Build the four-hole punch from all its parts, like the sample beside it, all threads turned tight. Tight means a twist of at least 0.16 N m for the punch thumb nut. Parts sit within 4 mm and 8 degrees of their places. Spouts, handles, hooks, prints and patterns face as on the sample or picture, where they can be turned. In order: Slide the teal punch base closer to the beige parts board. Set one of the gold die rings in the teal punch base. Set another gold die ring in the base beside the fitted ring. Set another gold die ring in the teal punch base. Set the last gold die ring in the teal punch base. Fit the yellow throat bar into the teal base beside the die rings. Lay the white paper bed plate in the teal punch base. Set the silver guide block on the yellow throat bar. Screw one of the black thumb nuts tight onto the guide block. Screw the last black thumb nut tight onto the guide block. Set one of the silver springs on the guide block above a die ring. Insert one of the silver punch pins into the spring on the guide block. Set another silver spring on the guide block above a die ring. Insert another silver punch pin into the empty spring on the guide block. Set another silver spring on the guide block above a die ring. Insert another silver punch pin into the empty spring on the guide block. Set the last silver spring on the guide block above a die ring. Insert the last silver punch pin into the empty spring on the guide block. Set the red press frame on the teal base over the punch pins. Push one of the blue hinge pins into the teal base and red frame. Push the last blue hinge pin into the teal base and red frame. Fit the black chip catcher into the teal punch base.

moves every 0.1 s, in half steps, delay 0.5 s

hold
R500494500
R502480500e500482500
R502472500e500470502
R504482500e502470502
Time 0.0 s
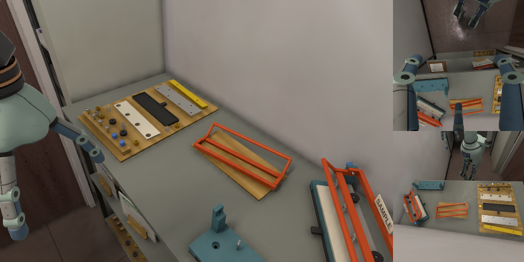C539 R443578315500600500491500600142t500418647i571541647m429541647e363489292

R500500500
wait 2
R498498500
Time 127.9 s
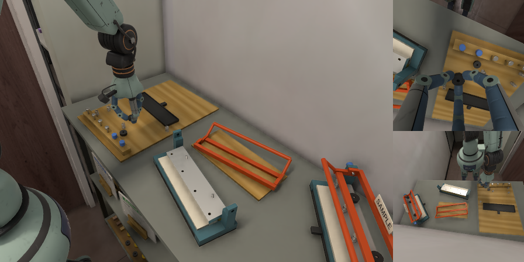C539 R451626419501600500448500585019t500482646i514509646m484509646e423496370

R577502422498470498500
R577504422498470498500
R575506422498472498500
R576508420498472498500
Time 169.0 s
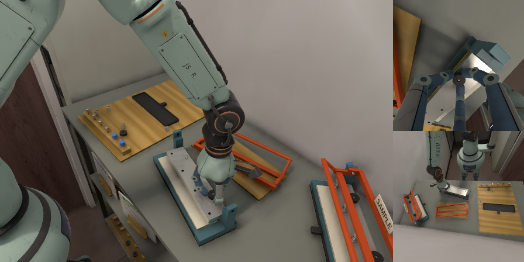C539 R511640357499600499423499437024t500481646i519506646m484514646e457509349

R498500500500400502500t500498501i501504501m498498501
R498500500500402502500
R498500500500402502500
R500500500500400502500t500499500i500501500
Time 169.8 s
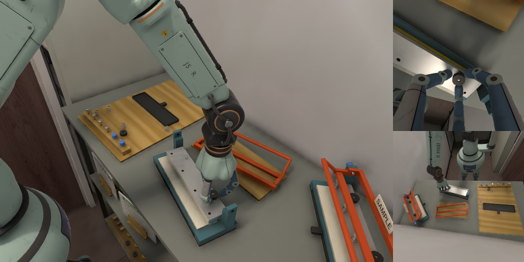C539 R511640357499600498559499419029t500478647i520510646m480512647e457509349

Rt500505500i496498500m505497500
hold
Rt500505500i496498500m505497500
Rt500505500i496498500m500499499
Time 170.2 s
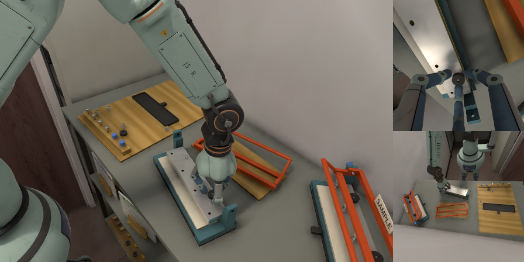C539 R511640357500600498592500461030t500477647i520511646m480512647e457509349

Rt500505500i499500500
Rt500503499i495497498m507495497
Rt500510495i486492493m517490492
Rt500514492i481489489m522487488
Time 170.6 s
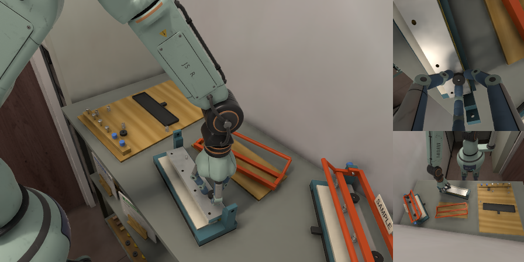C539 R511640357500600499592500461024t500481647i518510647m482511648e457508349

hold
Rt500513493m520488489
Ri482491490
Ri482492490
hold
R500500500500508500500
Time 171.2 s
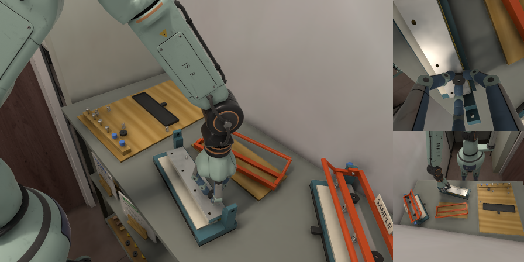C539 R511640357500600499592500461019t500484646i516508646m484510647e457509349

R502500500500544500500
R502500500500576498500
R502500502500558498500t500515492i478492488m520485487
R502500502500522500500t500518491i475493486m519481486
Rt500519489i471493483m520478484
Rm519477484
Rt500515492i479492488m517486489
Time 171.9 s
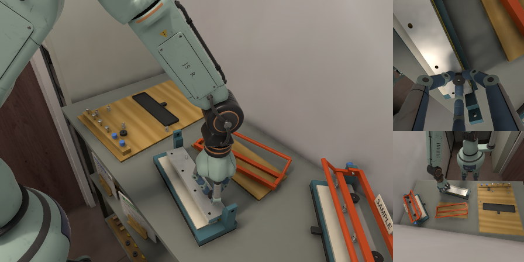C539 R511640357499600499586500448019t500484646i516507646m485511647e457509349

Rt500505498i492498497m505494497
Rt500499500i501501500m499501500
Rt500497500i502502500m497501500
Rt500495500i504503500m495502500
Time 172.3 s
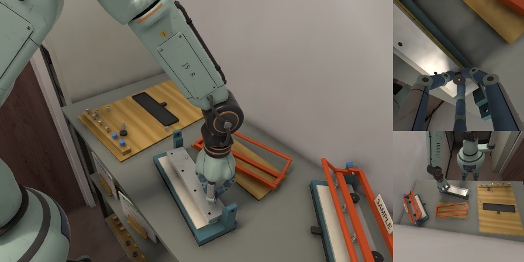C539 R511640357499600499570500429019t500484646i518505646m488514646e457509349

Rt500492500i505506500m491501500
Rt500493500i503506500m491499500
Rt500496500m494498500
Ri499502500m498498500
Ri499501500
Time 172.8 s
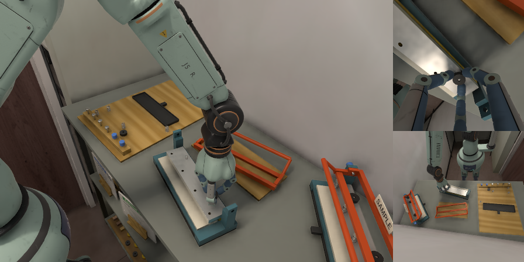C539 R511640357499600499570499428024t500481646i520506646m486516647e457509349

Rm500499500
hold
hold
hold
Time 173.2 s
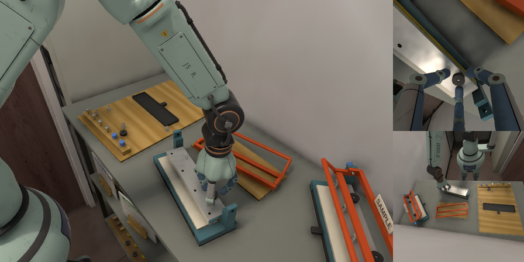C539 R511640357499600499570499428037t500474646i523512646m477514647e457509349

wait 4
R500496500t500499500i501501500m499500500
R498486502500498500500
R494478505500496500500
R487474511500488500500
R480474520500480500500
R473478529500474500500
R465482536500468500500
R462486540500464502500
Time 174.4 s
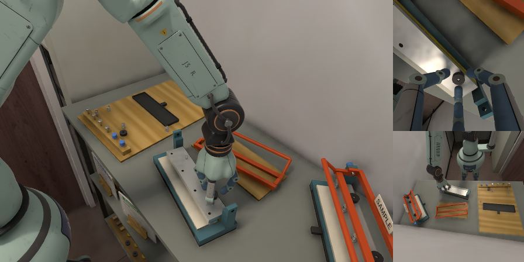C539 R511638357500600499570499429037t500473646i523513646m477513647e456508349

R460488540500462502500
R460490540500460500500
R460490540500462500500
R462490540500462502500
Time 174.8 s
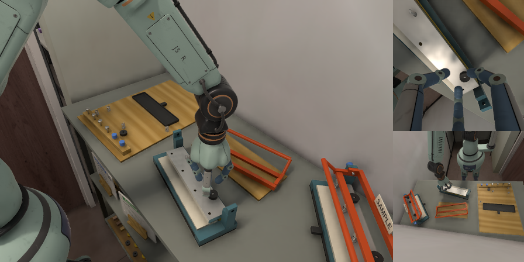C539 R507633361500600499579499439038t500473646i523513646m476513647e451504350

R462490538500462502500
R460492540500462502500
R458494540502462502500
R460498540502462502500
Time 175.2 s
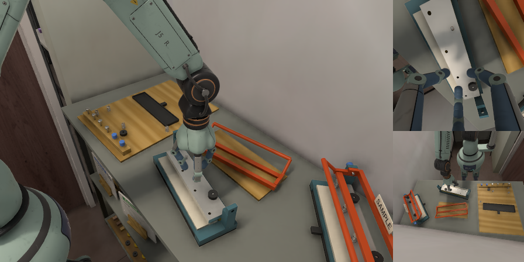C539 R498630370500600498593499464038t500473646i523513646m476513647e445500353

R460498540500462502500
R460498542500462500500
R460500540500464500500
R458502540500462502500
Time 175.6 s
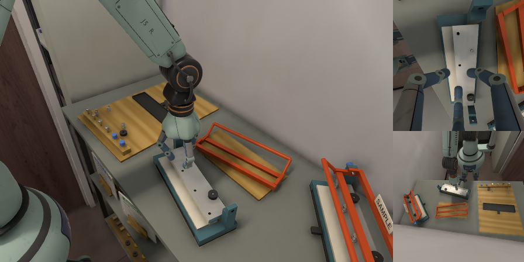C539 R489628379500600498600500493038t500473646i523513646m476513647e439498356

R460500540502462502500
R460500542502462502500
R460500540500462500500
R460500540500462500500
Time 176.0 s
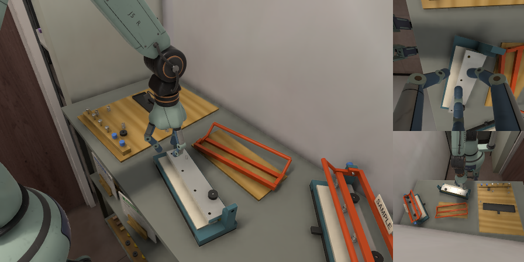C539 R481628388500600499598500521038t500473646i523514646m476513647e435496359

R460500540500462502500
R460504538500462502500
R460508540502462500500
R462512538502464500500
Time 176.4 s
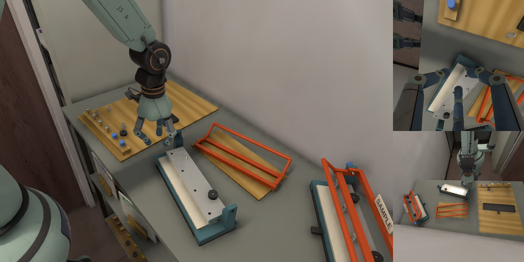C539 R471628397500600499587501549038t500473646i523514646m476513647e431496362

R464518538500462502500
R464524538500462502500
R463526536502462502500
R463528536502462500500
